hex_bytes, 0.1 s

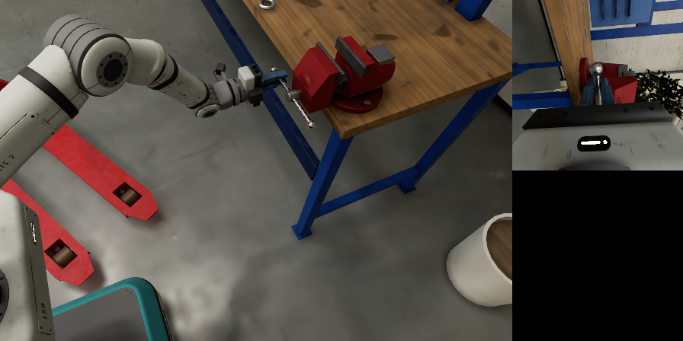R 98 652 699, 90 1 43, 0 -100 1, 12. Camera 1597, 4 85 52, 100 -4 0

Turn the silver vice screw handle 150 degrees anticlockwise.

800800800800800800A33
